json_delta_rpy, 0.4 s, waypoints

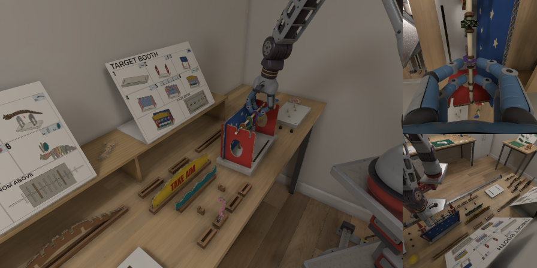R 359 -514 956, 11 -10 -99, 66 -73 15, 21, tips 18 -18 147, 18 19 146, -18 15 145, -18 -13 145. Base. Camera 783 239 1387, -20 -81 -55, -97 25 -2

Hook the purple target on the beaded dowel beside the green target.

{"arm": {"position": {"x": -0.9, "y": 0.4, "z": -1.9}, "rotation": {"roll": 0.0, "pitch": 0.1, "yaw": 0.0}, "grip": 0.19, "thumb": {"thumb_x": 0.0, "thumb_y": -1.0, "thumb_z": 0.0}, "index": {"index_x": 0.0, "index_y": 2.3, "index_z": 0.2}, "middle": {"middle_x": 0.0, "middle_y": 4.4, "middle_z": 0.7}, "ring": {"ring_x": 0.0, "ring_y": -4.4, "ring_z": 0.7}}}
